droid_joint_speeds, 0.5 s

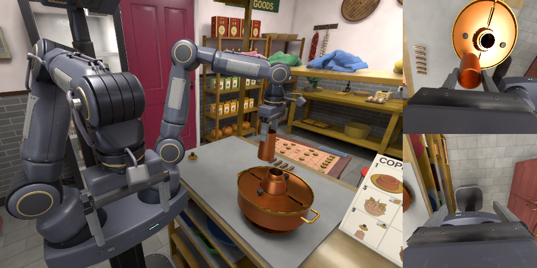R joints 91 -42 99 92 22 84 6, 375 -39 1172, 0 0 -100, 0 -100 0, 110. L joints 60 -4 19 90 -14 81 -34, 284 498 1161, -1 0 -100, 10 -100 0, 53. Torso joints 563. Base. Camera 664 -105 1458, -73 56 -40, 61 79 -1

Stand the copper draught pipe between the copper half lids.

[0.00, 0.00, 0.00, 0.00, 0.00, 0.00, 0.00, 0.00, -0.29, 0.24, 0.27, -0.20, -0.19, 0.14, 0.54, 0.64, 0.000, 0.000, 0.000, 0.000]
